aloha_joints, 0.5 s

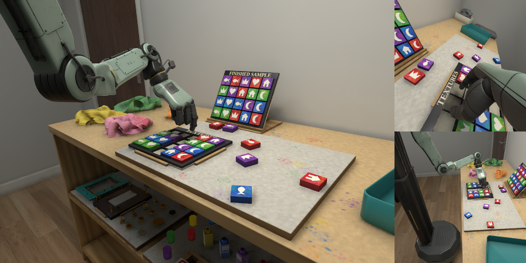R joints -24 13 87 -32 -101 115, 579 98 75, 24 12 -96, -3 -99 -13, 33, tips 20 20 148, 19 92 150, 8 52 90, -13 48 79. Torso joints 798. Base. Camera -26 -542 348, 68 65 -33, 68 -73 -5
[-0.422, 0.227, 1.521, -0.567, -1.768, 2.003, 0.29, 0.020, 0.020, 0.148, 0.019, 0.092, 0.150, 0.008, 0.052, 0.090, -0.013, 0.048, 0.079, 0.798, 0.000, 0.000, 0.000]

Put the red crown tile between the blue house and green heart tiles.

[-0.395, 0.464, 1.063, -0.750, -1.490, 2.257, 0.29, 0.020, 0.020, 0.148, 0.019, 0.092, 0.150, 0.008, 0.052, 0.089, -0.013, 0.048, 0.079, 0.798, 0.000, 0.000, 0.000]
